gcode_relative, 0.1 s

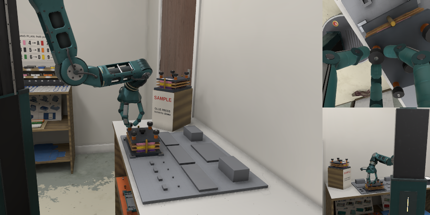R 269 278 100, 0 0 -100, 85 -52 0, 25, tips 0 -21 151, 19 11 152, -17 10 151. Base. Camera 567 -718 425, -16 96 -24, 98 17 3

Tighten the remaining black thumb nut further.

G91 G1 X0.9 Y0.2 Z0.5 A-0.3 B0.0 C1.9 S24.1
